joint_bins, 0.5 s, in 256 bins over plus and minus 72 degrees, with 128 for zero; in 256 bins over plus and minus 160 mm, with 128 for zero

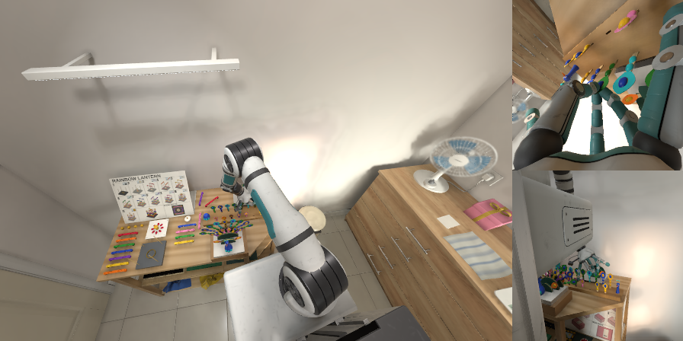R joints -13 65 91 -46 47 62, 573 -18 113, -6 -55 -84, 98 -17 4, 2, tips 0 -8 147, 110 -36 131, 7 7 147, -6 7 148, -110 -36 131. Torso joints 873. Base. Camera 18 162 1037, 63 -22 -74, -32 -95 0

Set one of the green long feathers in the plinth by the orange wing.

130 120 133 131 127 123 0 128 128 128 124 129 131 128 127 127 128 128 128 135 130 133 128 128 128 128
